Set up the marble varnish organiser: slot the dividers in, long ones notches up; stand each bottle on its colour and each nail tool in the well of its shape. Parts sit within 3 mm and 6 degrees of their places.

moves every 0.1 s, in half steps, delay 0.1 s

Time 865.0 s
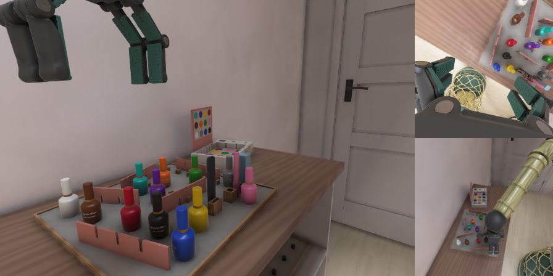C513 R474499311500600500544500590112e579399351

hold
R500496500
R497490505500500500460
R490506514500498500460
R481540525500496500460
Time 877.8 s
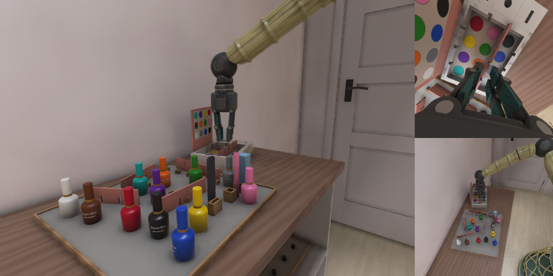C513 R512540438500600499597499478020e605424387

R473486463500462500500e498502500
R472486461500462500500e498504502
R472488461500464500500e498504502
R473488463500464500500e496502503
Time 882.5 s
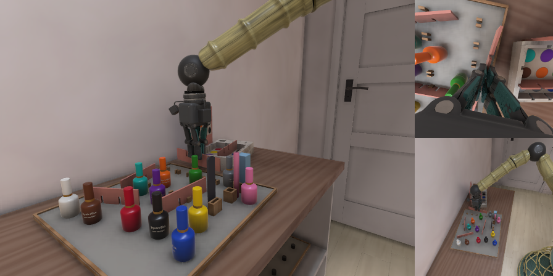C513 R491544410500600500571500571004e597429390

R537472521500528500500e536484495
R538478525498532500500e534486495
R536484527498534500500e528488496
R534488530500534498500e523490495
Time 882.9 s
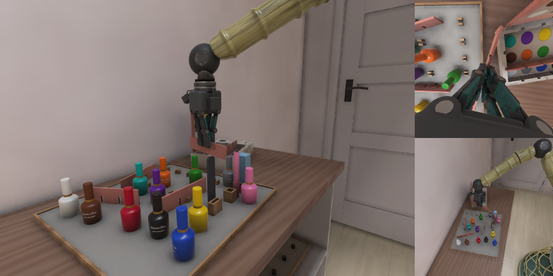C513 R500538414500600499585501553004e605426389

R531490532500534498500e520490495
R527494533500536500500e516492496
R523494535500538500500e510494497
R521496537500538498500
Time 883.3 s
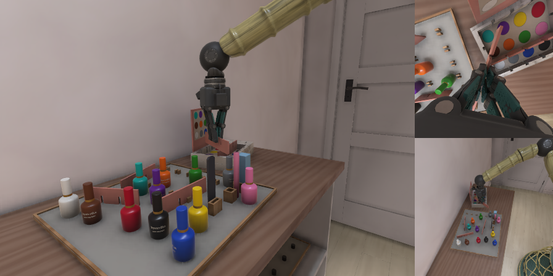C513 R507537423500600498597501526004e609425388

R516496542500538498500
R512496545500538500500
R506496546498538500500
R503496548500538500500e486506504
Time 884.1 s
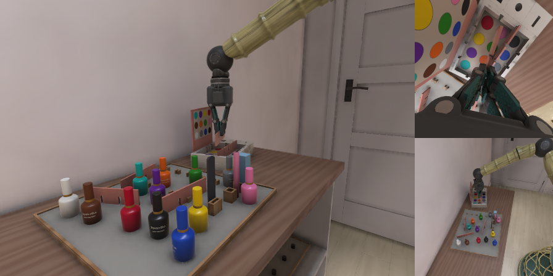C513 R509536442499600497596500472004e602426388

R487516536500526500500
R488522528500520500500
R494524515500510500500e485518510
R499520504e497514508
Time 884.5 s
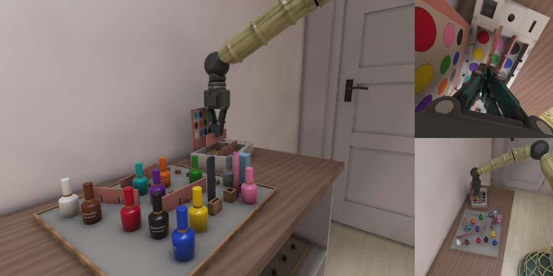C513 R506541449499600496590499456004e596430390

hold
R499502496
hold
hold
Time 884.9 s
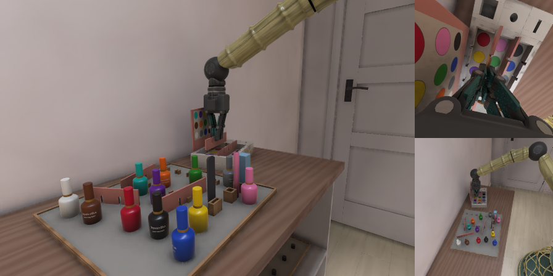C513 R506543449499600497590499456004e596431390

R500498500
hold
hold
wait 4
R502502498
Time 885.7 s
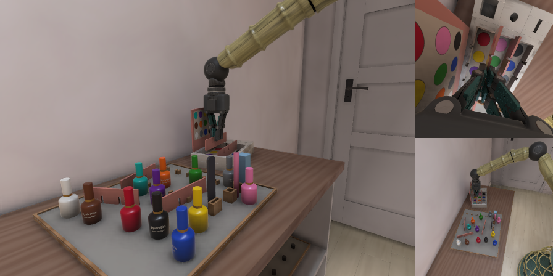C513 R506543449499600497590499456004e596431391

R502506500
R500508500
R500508500
R500506500
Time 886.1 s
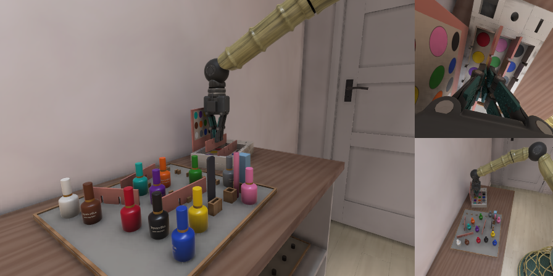C513 R507545450499600497590499456004e596431391

R502504500
R500502500502500500500
R500502498504500499500
R499504496506500499500
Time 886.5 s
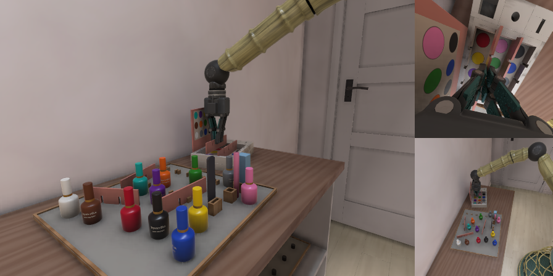C513 R507546450499600498590500456004e595431391

R499506496504500497500
R500510498
R500516498
R500518498
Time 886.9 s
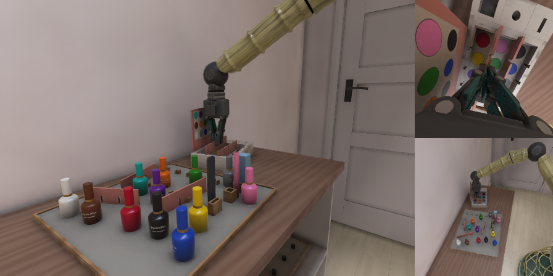C513 R507548449500600499590499456004e594431390

R500514498
R500510498
R500506498
hold
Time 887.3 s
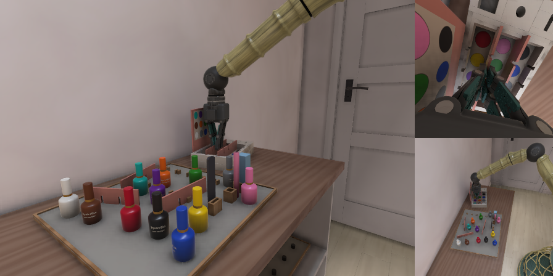C513 R507551449501600500590499456004e593432391

hold
R500500500500500500511
hold
hold
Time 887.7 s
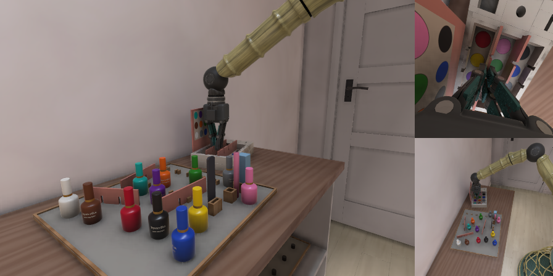C513 R507551449501600500590499456017e592432391

hold
hold
hold
hold
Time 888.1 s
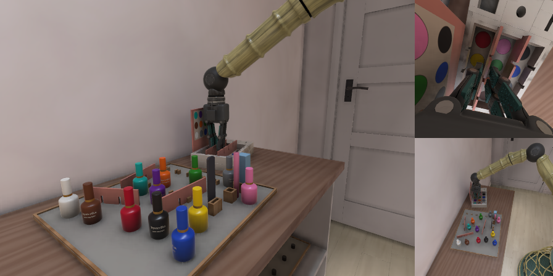C513 R507551449501600500590499456017e592432391

hold
hold
hold
hold
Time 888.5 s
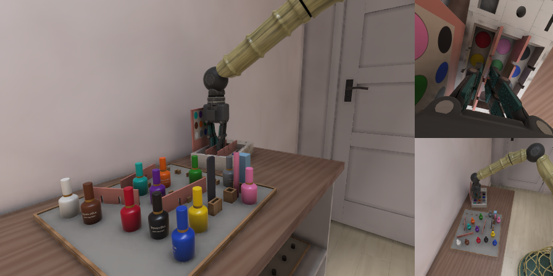C513 R507551449501600500590499456017e592432391

hold
hold
hold
R500498498
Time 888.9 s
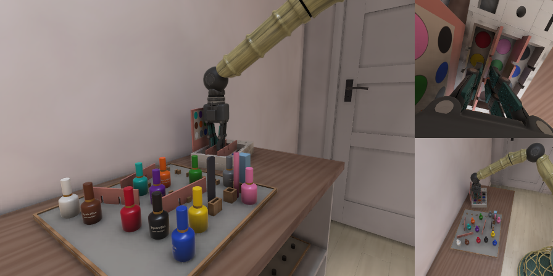C513 R507551449501600500590499456017e592432391

R500488498e510498501
R500474498
R499462492
R495456480500500500494
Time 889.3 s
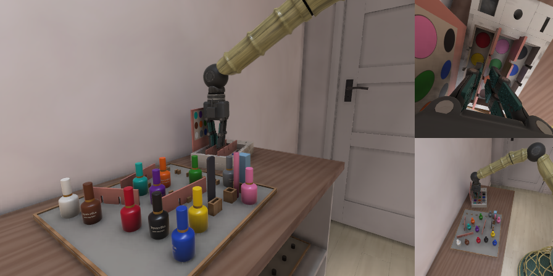C513 R507547449500600500590499456017e594430390

R485462452
R475470425e496462470
R467478408e489462467
R460484405500498500500e479466467
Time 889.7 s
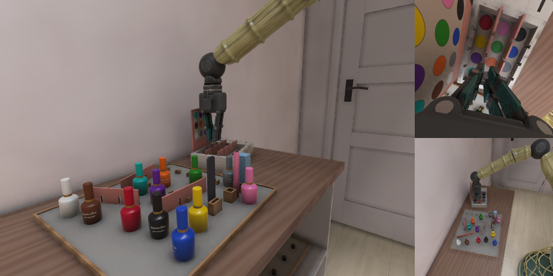C513 R502540435500600500590500456011e593423384

R455486405e471468464
R449486406500498500500e465472465
R445486409e461476465
R441486411498498500500e455482464
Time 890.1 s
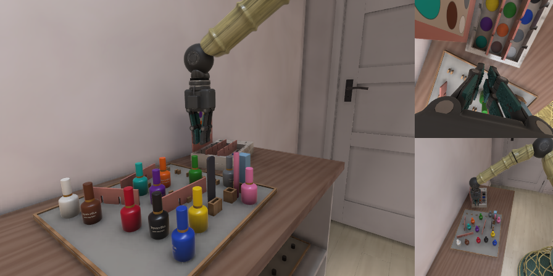C513 R489537413500600501591500458011e586416376

R436488416e449486465
R429486423498498500500e445492465
R425486428500498500500e443496468
R424486430500498500500e441500468
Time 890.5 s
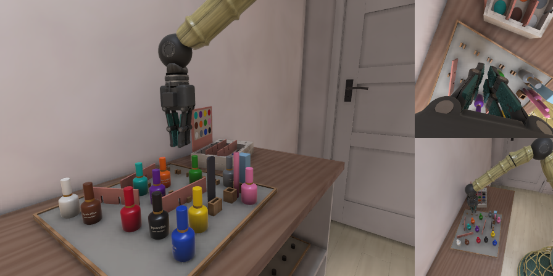C513 R475534399501600500591499459011e574414368

R418488433e437504466
R415488439498498500500e435510467
R413492443e435516469
R416496451500498502500e435520471
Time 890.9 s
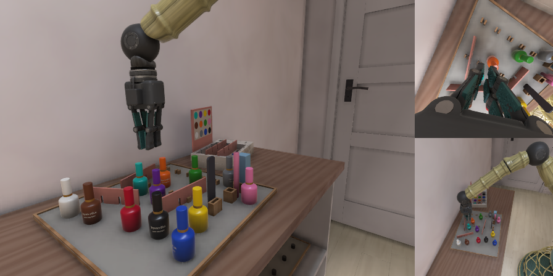C513 R457532385501600499592499460011e559416361

R432506463500498502500e447522479
R452514474e460520487
R476518489e475516497
R492518497
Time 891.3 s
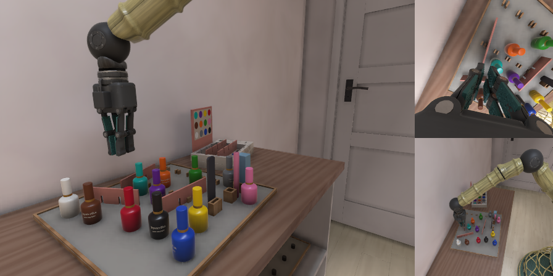C513 R446535380501600500592499461011e549420357

R500510500
R502504500
hold
hold
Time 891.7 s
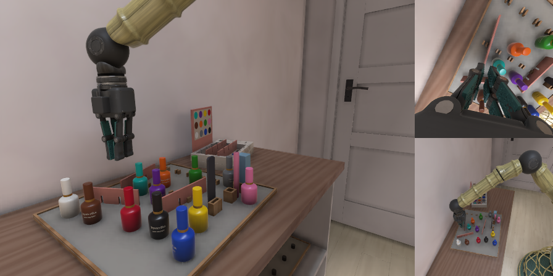C513 R446536380501600500592499461011e549420358

hold
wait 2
R500514500
R500530500
R500548500
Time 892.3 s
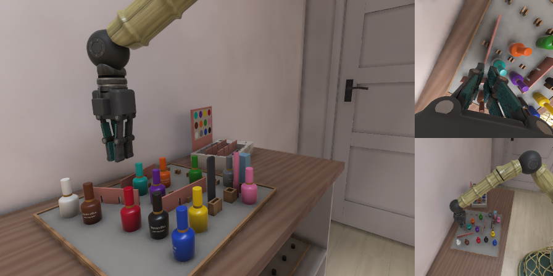C513 R446539380500600500592499461011e548422358

R500558500
R500554500e483524510
R500544500e487522510
R500530500e491514505
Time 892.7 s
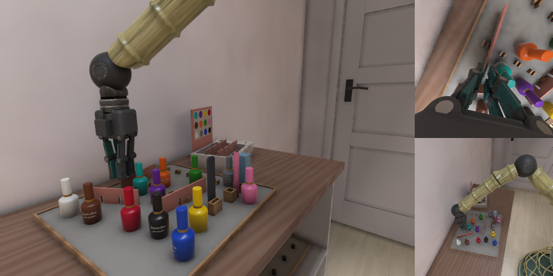C513 R446551380501600500592499461011e544426360

R502520498e492510503
R502510498
hold
hold
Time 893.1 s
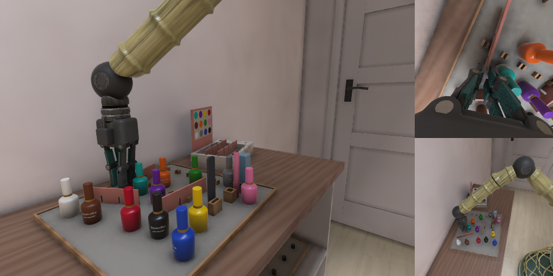C513 R446554380501600500592499461011e544428360

R500498500500500500489
hold
R500500498
hold
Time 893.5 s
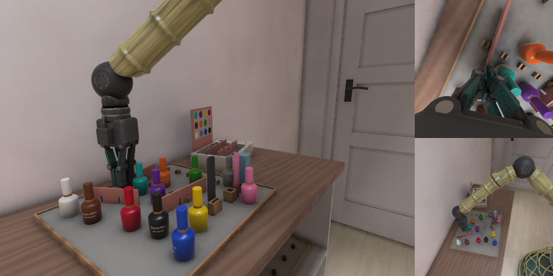C513 R446554380501600500592499461004e544428360

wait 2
R500488500
R500472500
R502444500
R506422499500498500500
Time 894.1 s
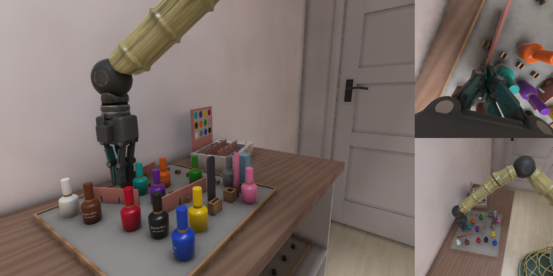C513 R446550380501600499592499461004e546425359

R516410498500494500500e544458496
R530408496500492500500e555456500
R548420497500488500500e565454503
R563434499500482500500e574456508
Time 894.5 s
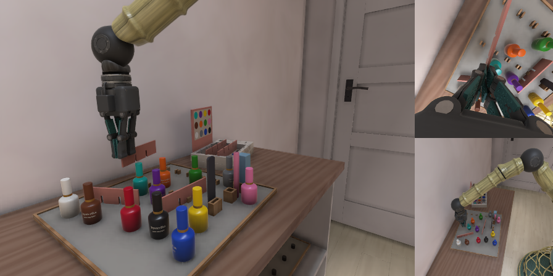C513 R451531380500600500594500465004e557415358

R579454501502476498500e583462517
R592474505502470498500
R600494510500466500500
R603504516500464500500
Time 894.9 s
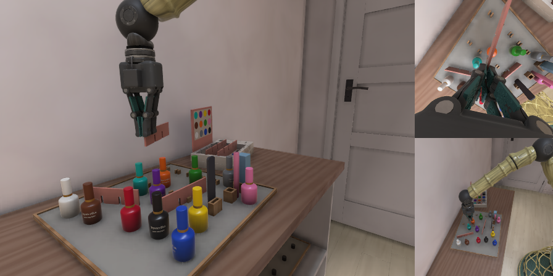C513 R471523380499600501599501487004e577408363

R602508522500464500500e597500543
R599510529500464498500e597510547
R594512535502462498500e595516547
R587512542502462500500
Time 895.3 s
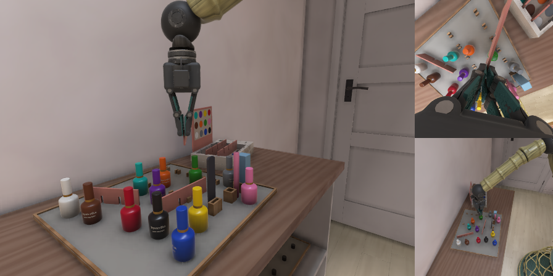C513 R490524385499600500599501511004e598409372

R580510550502462500500
R576510556502462500500e585532543
R569510563502462498500e581540543
R564510572502464498500e574544540
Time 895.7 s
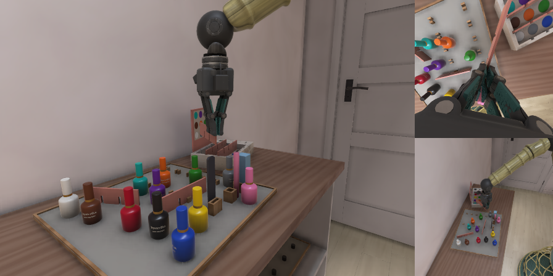C513 R507526396498600501592502539004e618416381

R557512577502464500500e568546537
R552510584502462500500e564550538
R547510590504462499500e553552535
R541512595504464499500e545552532
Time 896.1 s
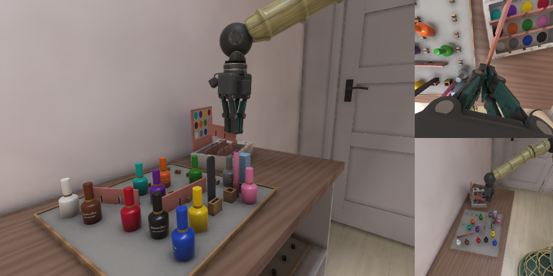C513 R521529415497600501575501566004e632427389

R534510598504464499500e533552532
R526508603504466499500e523552531
R521512604504468499500e510548529
R516516601502470500500e502546526
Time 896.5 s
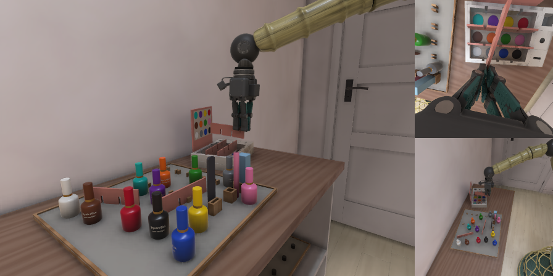C513 R527531434497600501559501581004e638439396

R511520581502476500500
R506522556504484499500
R502522528504490501500
R499518508
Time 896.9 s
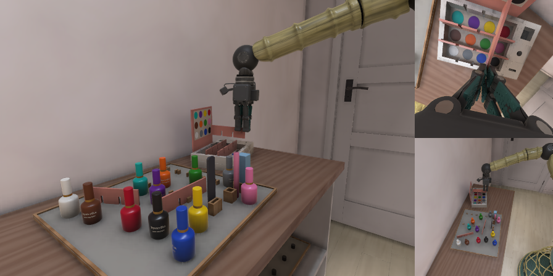C513 R530537450497600502544500590004e637445400

hold
R497500496
hold
hold
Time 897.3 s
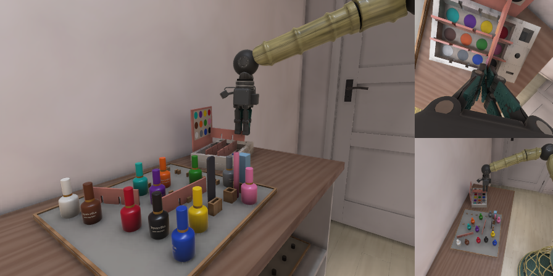C513 R530538450496600502544500590004e636445400

hold
hold
hold
hold
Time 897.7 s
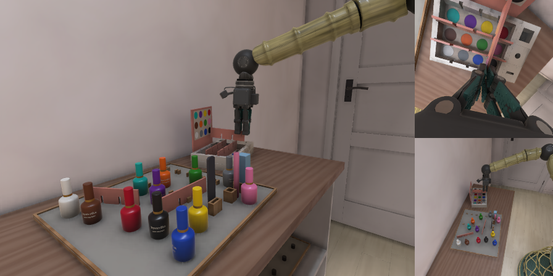C513 R530538450496600502544500590004e637445400

hold
hold
hold
R500504498
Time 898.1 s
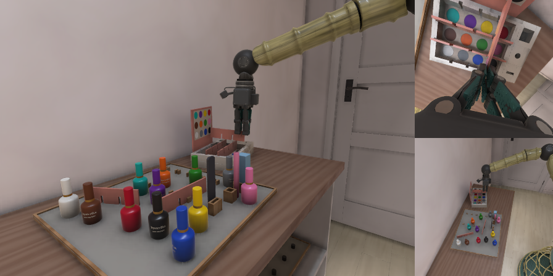C513 R530538450496600502544500590004e636445400

R498512498
R498514498
R500514498
R502514498e499508504
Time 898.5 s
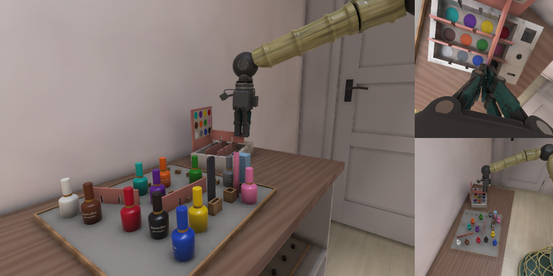C513 R529541450496600502544500590004e636446400

R500514498e499508504
R500512498e497506505
R500508498e498504502
R502504498e500504502
